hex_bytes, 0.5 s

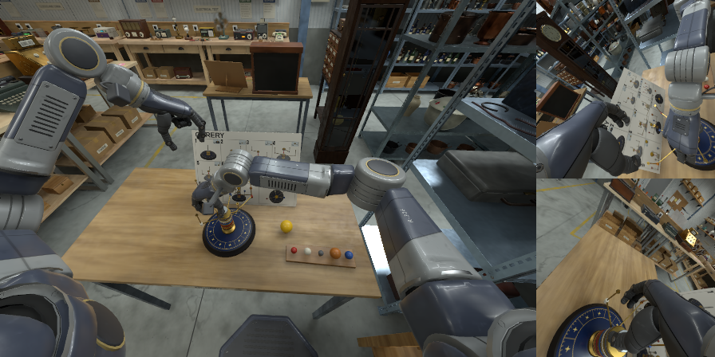R -183 490 322, 0 100 -1, -95 0 31, 51, tips 20 11 125, 24 77 125, 6 78 125, -10 40 66, -21 39 59. L -220 282 409, -1 100 0, -80 0 -61, 58, tips 15 -10 125, 24 -83 125, 6 -84 126, -10 -40 66, -21 -39 60. Base. Camera 1484, 0 72 69, 100 0 0

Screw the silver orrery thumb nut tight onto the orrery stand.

7BC87A8008008008008E77C581E7F080080080080080080080080080080080080080080080080080080063A800800800800800800800800800800800800800800800800800800
